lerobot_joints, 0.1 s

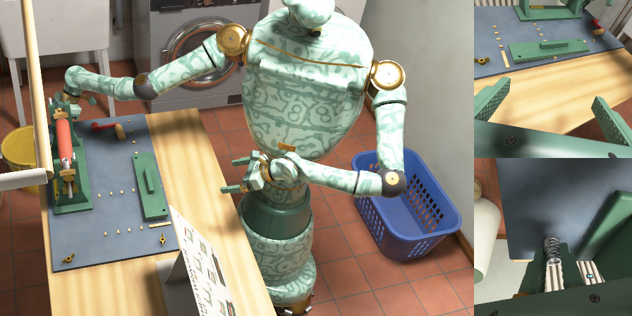R joints 49 44 117 49 -10 -81 -56, 218 -809 40, 40 -27 -88, 56 83 0, 19. L joints 63 21 -91 110 70 -36 8, 330 -137 173, 0 -85 -53, -100 -1 1, 110. Torso joints 438. Base. Camera 1549 125 1532, -69 -14 -71, -29 95 9
{"right_j1.pos": 48.6, "right_j2.pos": 44.5, "right_j3.pos": 116.5, "right_j4.pos": 48.6, "right_j5.pos": -9.9, "right_j6.pos": -80.9, "right_j7.pos": -56.2, "right_grip.pos": 17, "left_j1.pos": 62.9, "left_j2.pos": 21.1, "left_j3.pos": -90.8, "left_j4.pos": 109.6, "left_j5.pos": 70.1, "left_j6.pos": -35.8, "left_j7.pos": 8.1, "left_grip.pos": 100, "t1.pos": 437.8, "forward.pos": 0.0, "left.pos": 0.0, "turn_left.pos": 0.0}

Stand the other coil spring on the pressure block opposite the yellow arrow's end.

{"right_j1.pos": 53.0, "right_j2.pos": 44.4, "right_j3.pos": 114.4, "right_j4.pos": 54.1, "right_j5.pos": -10.3, "right_j6.pos": -85.8, "right_j7.pos": -55.9, "right_grip.pos": 0, "left_j1.pos": 62.9, "left_j2.pos": 21.1, "left_j3.pos": -90.8, "left_j4.pos": 109.6, "left_j5.pos": 70.2, "left_j6.pos": -35.7, "left_j7.pos": 8.0, "left_grip.pos": 100, "t1.pos": 437.8, "forward.pos": -0.1, "left.pos": 0.1, "turn_left.pos": 0.0}
